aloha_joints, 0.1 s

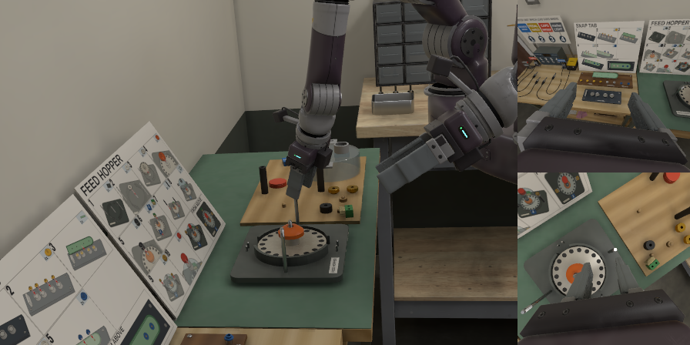R joints -15 33 22 114 -76 24 -48, 414 -183 135, 18 -36 -92, -69 -71 14, 43. L joints 52 -3 32 126 102 52 13, 400 350 338, 85 -15 -50, -29 -93 -23, 94. Torso joints 779. Base. Camera 699 1215 678, -13 -93 -33, -98 18 -10
[0.915, -0.053, 0.562, 2.206, 1.780, 0.901, 0.220, 1.00, -0.266, 0.574, 0.385, 1.985, -1.330, 0.417, -0.844, 0.45, 0.779, 0.000, 0.000, 0.000]

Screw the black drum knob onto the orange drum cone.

[0.914, -0.055, 0.562, 2.207, 1.781, 0.899, 0.220, 1.00, -0.134, 0.649, 0.153, 2.104, -0.899, 0.382, -1.379, 0.45, 0.779, 0.000, 0.000, 0.000]
